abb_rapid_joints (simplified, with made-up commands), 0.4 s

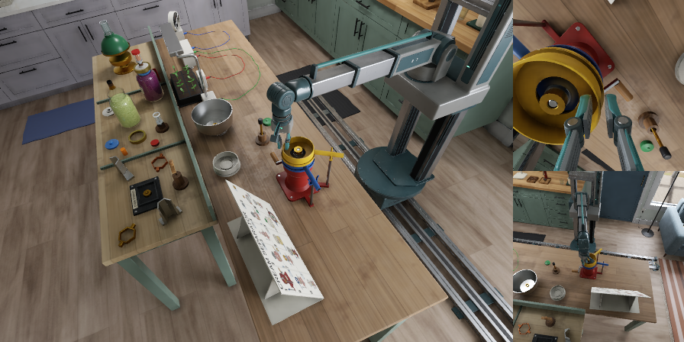R joints -12 100 184 185 1 -100 -40, 847 170 232, -1 1 -100, 78 -62 -2, 16. Torso joints 629. Camera 1167 917 1071, -16 -62 -77, -93 36 -9
MoveAbsJ [-11.9,99.8,184.5,184.7,0.7,-100.3,-39.5], v10, fine, tool0;
g_MoveTo 15.5;
Set_torso [629.2];

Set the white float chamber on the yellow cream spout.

MoveAbsJ [-9.3,100.9,196.3,196.5,0.7,-101.3,-32.5], v150, fine, tool0;
g_MoveTo 20.0;
